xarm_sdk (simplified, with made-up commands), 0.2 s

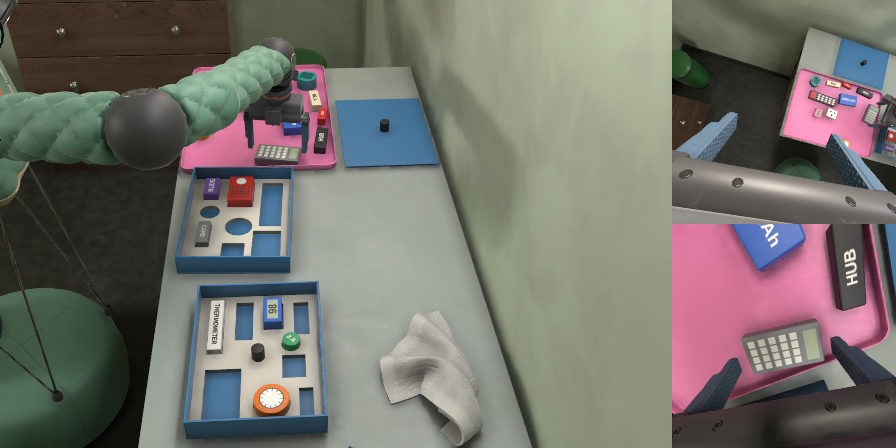R 735 -85 45, 0 0 -100, 96 -26 0, 110. L 584 386 478, 43 0 -90, 0 -100 0, 110. Base. Camera 659 -1447 966, 12 75 -65, 99 -14 2
right.set_servo_cartesian([735.0, -85.3, 44.8, -179.9, -0.1, 74.6])
right.set_gripper_position(849)
left.set_servo_cartesian([583.7, 386.2, 478.0, -179.9, -25.6, 0.0])
left.set_gripper_position(850)
base.move(0.0, 0.0, 0.0)

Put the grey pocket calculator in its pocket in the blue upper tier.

right.set_servo_cartesian([735.0, -85.3, 32.3, -180.0, -0.1, 74.6])
left.set_servo_cartesian([583.7, 386.0, 478.0, -179.9, -25.6, 0.0])
